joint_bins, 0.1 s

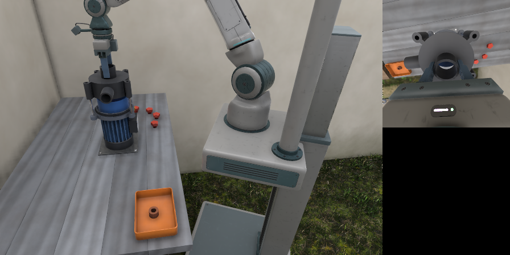R joints 21 29 35 92 -18 65 -4, 585 40 1087, 0 0 -100, 38 -93 0, 56. Torso joints 561. Base. Camera 33 814 1401, 24 -82 -52, -96 -29 2

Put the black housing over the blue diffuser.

128 128 128 129 128 127 128 107 128 128 128 128
